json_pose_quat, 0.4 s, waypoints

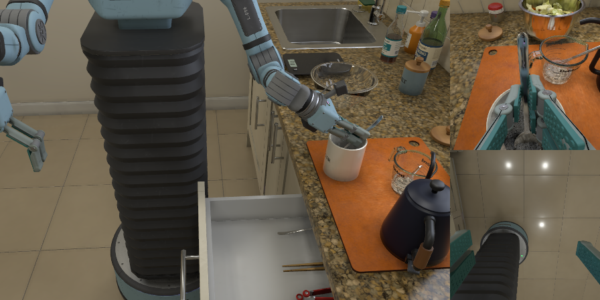R 553 -212 358, 0 0 -100, 0 -100 0, 120. L 364 512 261, 0 83 -56, 100 -2 -3, 9. Camera 1135 143 829, -79 6 -61, 7 100 1
{"right": {"position": [0.553, -0.212, 0.358], "rotation": [0.000, 1.000, 0.000, -0.001], "gripper": 0.120}, "left": {"position": [0.364, 0.512, 0.261], "rotation": [0.336, -0.637, -0.613, -0.324], "gripper": 0.009}}

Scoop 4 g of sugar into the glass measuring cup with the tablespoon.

{"left": {"position": [0.364, 0.520, 0.270], "rotation": [0.305, -0.657, -0.624, -0.294], "gripper": 0.000}}
